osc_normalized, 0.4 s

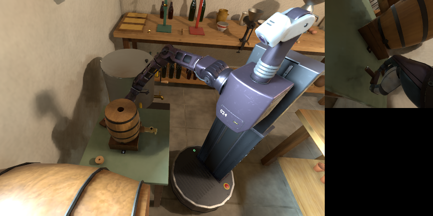R 354 -539 45, 33 -26 -91, 75 65 9, 23, tips 12 15 104, 13 63 105, 5 37 56, -8 34 50, -18 34 45. Base. Camera 606 152 841, -42 -52 -74, -81 58 5

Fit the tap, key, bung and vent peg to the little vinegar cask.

[-0.149, 0.194, 0.109, -0.310, -0.393, 0.212, 0.81, 0.000, 0.000, 0.000, 0.000, 0.000, 0.000, 0.000, 0.000, 0.000, 0.000, 0.000, 0.000, 0.000, 0.000, 0.000, 0.000, 0.000, 0.000]
